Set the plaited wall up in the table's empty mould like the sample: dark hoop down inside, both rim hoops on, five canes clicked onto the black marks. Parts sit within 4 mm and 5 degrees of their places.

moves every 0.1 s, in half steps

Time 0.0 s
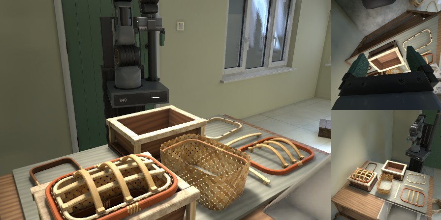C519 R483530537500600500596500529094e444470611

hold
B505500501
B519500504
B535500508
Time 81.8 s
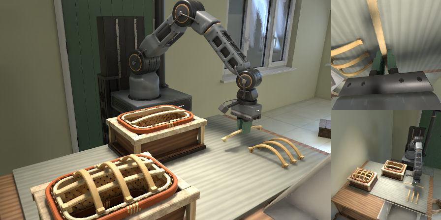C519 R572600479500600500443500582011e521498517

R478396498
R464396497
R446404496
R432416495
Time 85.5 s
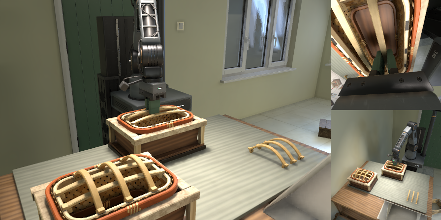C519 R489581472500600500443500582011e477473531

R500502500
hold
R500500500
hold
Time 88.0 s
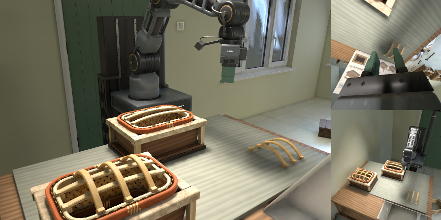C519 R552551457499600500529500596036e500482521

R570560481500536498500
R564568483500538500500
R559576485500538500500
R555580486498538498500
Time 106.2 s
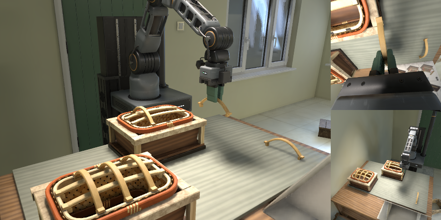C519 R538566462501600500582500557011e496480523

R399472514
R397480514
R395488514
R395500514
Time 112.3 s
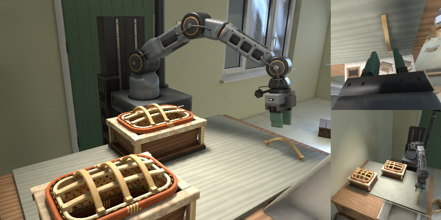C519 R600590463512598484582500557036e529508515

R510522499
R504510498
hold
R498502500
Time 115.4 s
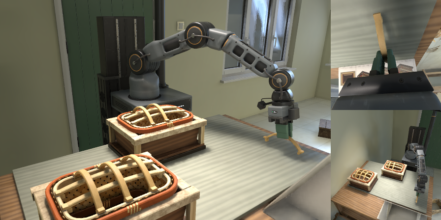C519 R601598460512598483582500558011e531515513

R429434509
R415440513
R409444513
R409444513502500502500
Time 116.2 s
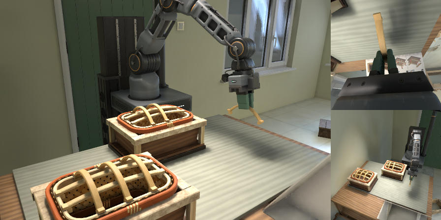C519 R566573465512598483582500558011e505483524

R405456515
R403460515
R399466514
R395472514
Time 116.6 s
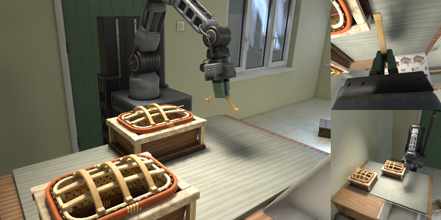C519 R545565468512598483582500558011e491475533

R395482514
R395490514
R394498516
R395506514
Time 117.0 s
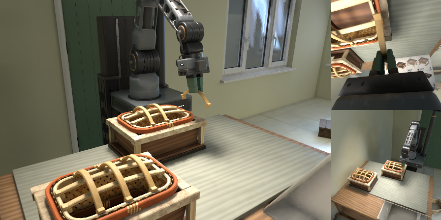C519 R523562471512598483582500558011e480471542

R403518513
R413528511
R439530507
R464526503
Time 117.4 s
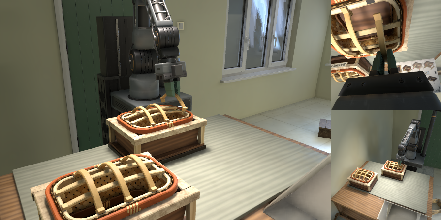C519 R506567473512598483582500558011e476470547

R484518501
R494510502
hold
hold
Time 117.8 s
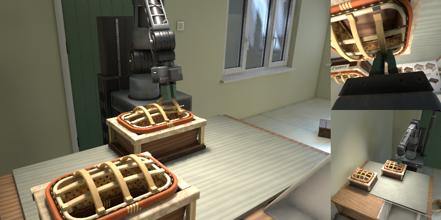C519 R504570474511598483582501558011e476470546

hold
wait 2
R496508502
R494514504502500498500
R496518504
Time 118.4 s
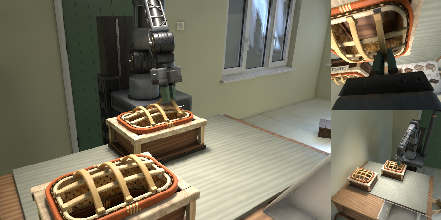C519 R503571474512598483582500558011e476470545

R498518502
R500520500
R500520500
R500518500
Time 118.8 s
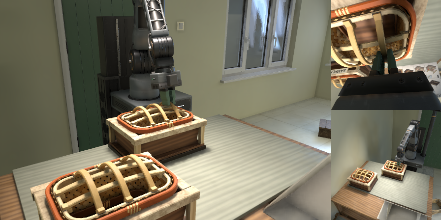C519 R503575474512598483582500558011e477470543

R500518500
R500518500
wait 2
R498512500
R498504500
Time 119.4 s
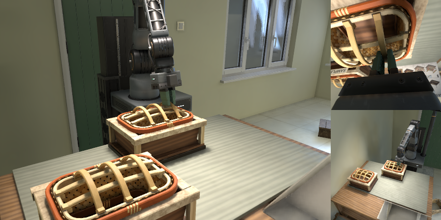C519 R503575474512598483582500558011e477470543

R500502500
R500498502
R502498502
R502498502
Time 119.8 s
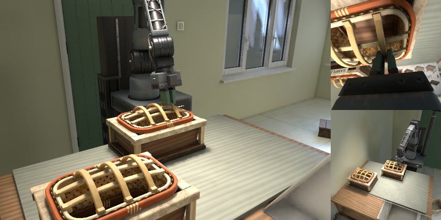C519 R503575474512598483582500558011e477470543

hold
hold
R500500500500500500510
R500500500500500500507
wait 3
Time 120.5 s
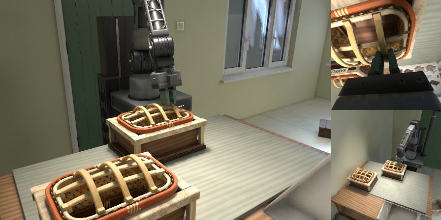C519 R503575475512598483582500558018e477470543

hold
R500500500500500500503
hold
hold
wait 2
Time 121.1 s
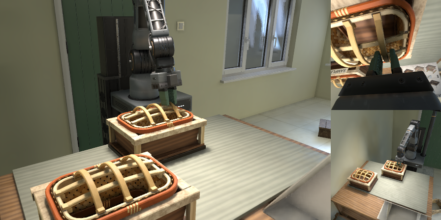C519 R503575475512598483582500558021e477470543

hold
hold
R500480500500500500507
R498458500500500500539
R488434493502500502500
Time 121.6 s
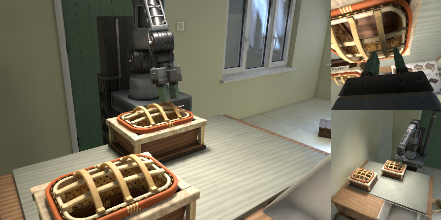C519 R503569475512598483582500558041e476470546

R473420484
R446428466508500505500
R423448454512500507500
R412462445515500509500
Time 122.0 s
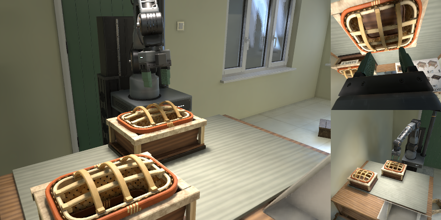C519 R491555467508599489582499558060e474470549

R410464443515500511500
R412466445513500511500
R418470450511500509500
R437478463508500507500
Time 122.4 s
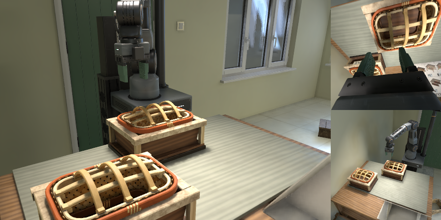C519 R474548456502600498582499558060e473471538

R460486475506500504500
R481492486
R490498493
R496500500
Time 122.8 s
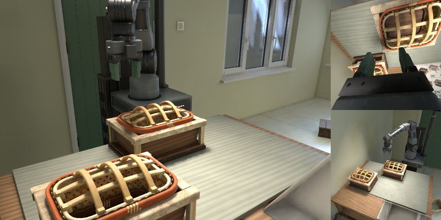C519 R470547453501600500582499558060e472472534

hold
hold
hold
hold
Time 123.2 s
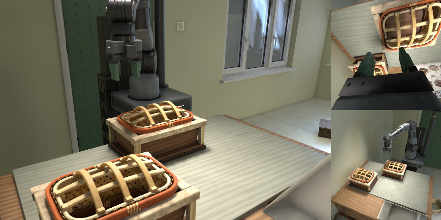C519 R470547453501600500582499558060e472472534

hold
hold
hold
hold
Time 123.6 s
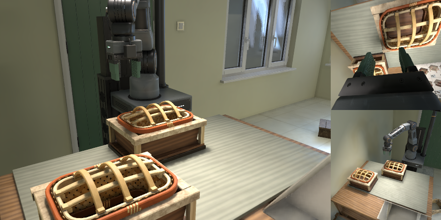C519 R470547453501600500582499558060e472472534

done
